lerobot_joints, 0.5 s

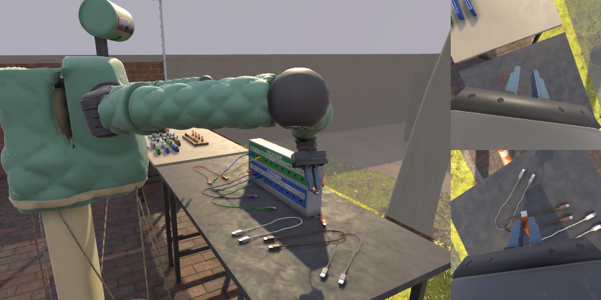R joints 101 50 -115 113 -101 101 -19, 695 -345 191, -7 -51 -85, -99 16 -1, 13. L joints 68 83 -62 135 -116 107 -71, 561 509 315, 22 45 -87, 90 -44 0, 24. Torso joints 718. Base. Camera 150 -1140 590, 28 92 -28, 96 -29 -2
{"right_j1.pos": 101.5, "right_j2.pos": 50.2, "right_j3.pos": -115.2, "right_j4.pos": 112.7, "right_j5.pos": -100.6, "right_j6.pos": 101.3, "right_j7.pos": -19.4, "right_grip.pos": 12, "left_j1.pos": 67.7, "left_j2.pos": 83.3, "left_j3.pos": -62.0, "left_j4.pos": 134.8, "left_j5.pos": -116.4, "left_j6.pos": 107.4, "left_j7.pos": -70.8, "left_grip.pos": 22, "t1.pos": 717.5, "forward.pos": 0.0, "left.pos": 0.0, "turn_left.pos": 0.0}

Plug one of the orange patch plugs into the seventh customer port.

{"right_j1.pos": 101.5, "right_j2.pos": 58.5, "right_j3.pos": -119.8, "right_j4.pos": 134.3, "right_j5.pos": -117.0, "right_j6.pos": 97.6, "right_j7.pos": -32.4, "right_grip.pos": 0, "left_j1.pos": 67.6, "left_j2.pos": 83.2, "left_j3.pos": -62.0, "left_j4.pos": 134.6, "left_j5.pos": -116.5, "left_j6.pos": 107.3, "left_j7.pos": -70.9, "left_grip.pos": 22, "t1.pos": 717.6, "forward.pos": 0.0, "left.pos": 0.0, "turn_left.pos": 0.0}
